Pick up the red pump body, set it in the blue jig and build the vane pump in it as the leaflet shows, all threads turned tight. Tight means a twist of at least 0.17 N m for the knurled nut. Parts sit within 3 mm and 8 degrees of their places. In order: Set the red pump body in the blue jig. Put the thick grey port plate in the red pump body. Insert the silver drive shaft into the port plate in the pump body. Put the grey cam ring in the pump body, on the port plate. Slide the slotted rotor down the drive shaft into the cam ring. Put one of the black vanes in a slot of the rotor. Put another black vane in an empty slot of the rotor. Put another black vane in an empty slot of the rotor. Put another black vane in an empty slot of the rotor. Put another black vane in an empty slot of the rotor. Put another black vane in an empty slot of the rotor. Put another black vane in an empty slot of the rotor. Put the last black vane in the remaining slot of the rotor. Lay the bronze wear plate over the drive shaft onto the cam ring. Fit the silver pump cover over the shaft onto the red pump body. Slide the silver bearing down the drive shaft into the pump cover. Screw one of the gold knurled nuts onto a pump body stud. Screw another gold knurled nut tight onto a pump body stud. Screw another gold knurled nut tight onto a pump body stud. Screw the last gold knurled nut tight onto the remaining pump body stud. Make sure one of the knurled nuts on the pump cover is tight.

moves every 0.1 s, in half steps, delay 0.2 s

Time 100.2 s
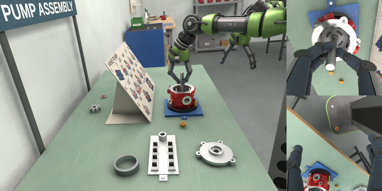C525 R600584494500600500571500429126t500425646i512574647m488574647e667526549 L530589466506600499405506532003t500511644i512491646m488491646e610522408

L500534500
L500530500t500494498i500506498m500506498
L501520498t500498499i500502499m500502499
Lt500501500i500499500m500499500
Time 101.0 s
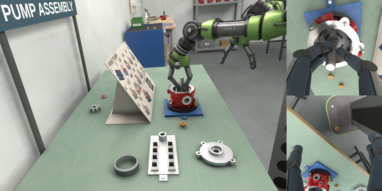C525 R600584494500600500571500429126t500425646i512574647m488574647e667526549 L530594466506600499405506532008t500514644i512489646m488489646e610523409

L500500500t500507501m500491500
Li500494500
Lm500498500
hold
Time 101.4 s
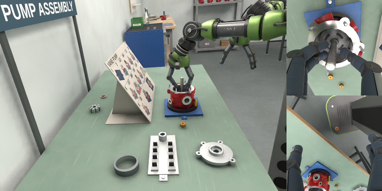C525 R600584494500600500571500429126t500425646i512574647m488574647e667526549 L530595466506600499405506532025t500521645i512479646m488479646e610523409

hold
L500476500
L498452499500498500500t500505500i500495500m500496500
L495424493500486497500t500513500i500487500m500487500
L486410483499470492500t500521500i500480500m500479500
L468406464496446489500t500524500i500476500m500476500
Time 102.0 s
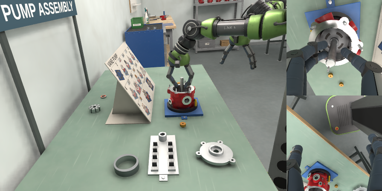C525 R600584494500600500571500429126t500425646i512574647m488574647e667526549 L529588466507600499405506530036t500527645i512474646m488475646e610522408

L448416444494426489500
L429448417491412492500m500490500
L415482394487406497500
L409514376487408502500
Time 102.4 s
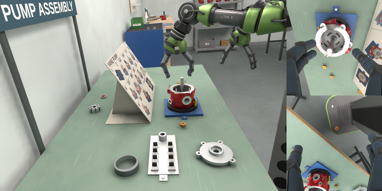C525 R600584494500600500571500429126t500425646i512574647m488574647e667526549 L524575459512599501401512500079t500549646i512452647m488453647e608525417

L409536367488412505500
L411550362491416508500
L415556360492420509500
L415560360492424509500
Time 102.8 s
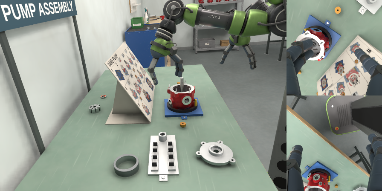C525 R600584494500600500571500429126t500425646i512574647m488574647e667526549 L509578440511599502414510450083t500551645i512450646m488450647e601529430

L417562361492428509500
L418564360493430508500
L418564360493430508500
L418566360493430505500
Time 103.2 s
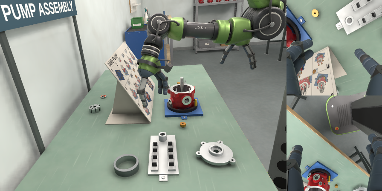C525 R600584494500600500571500429126t500425646i512574647m488574647e667526549 L495587417506600503443506418083t500551645i512450646m488450647e586532435

L421564362493430505500
L425560366495434503500
L433554376496440505500
L447540396496452505500
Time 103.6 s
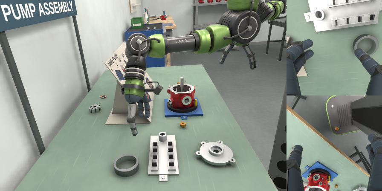C525 R600584494500600500571500429126t500425646i512574647m488574647e667526549 L482598394503600502480502402083t500551645i512450646m488450647e564531431

L466524420496464505500
L484510452
hold
hold
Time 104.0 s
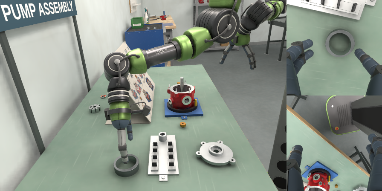C525 R600584494500600500571500429126t500425646i512574647m488574647e667526549 L473605377501600501507501400083t500551645i512450646m488450647e550528424

L503498500
hold
hold
L503520503
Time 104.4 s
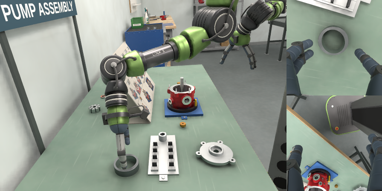C525 R600584494500600500571500429126t500425646i512574647m488574647e667526549 L473605375500600500509500400083t500551645i512450646m488450647e549527423

L505538504
L505546504
L503538503
L502524501
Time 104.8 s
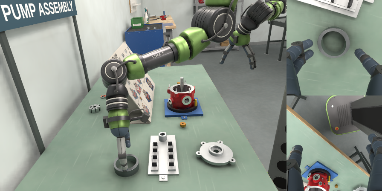C525 R600584494500600500571500429126t500425646i512574647m488574647e667526549 L473610376500600500509500400083t500551645i512450646m488450647e548527423

hold
hold
Lt500496500i500505500m500504500
Lt500495500
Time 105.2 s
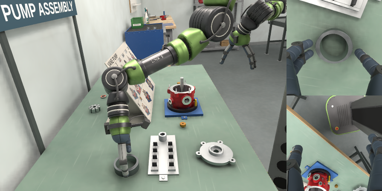C525 R600584494500600500571500429126t500425646i512574647m488574647e667526549 L473614376500600500509500400083t500551645i512450646m488450647e547527422

Lt500495500i500505500m500505500
Lt500495500i500505500m500505500
Lt500495500i500505500m500505500
Lt500499500i500505500m500505500
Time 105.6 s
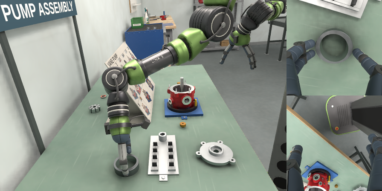C525 R600584494500600500571500429126t500425646i512574647m488574647e667526549 L473614376500600500509500400073t500545645i512456646m488455647e547527422

Li500501500m500500499
Lt500494500i500505500m500504500
Lt500493500i500504500
hold
Li500505500m500504500
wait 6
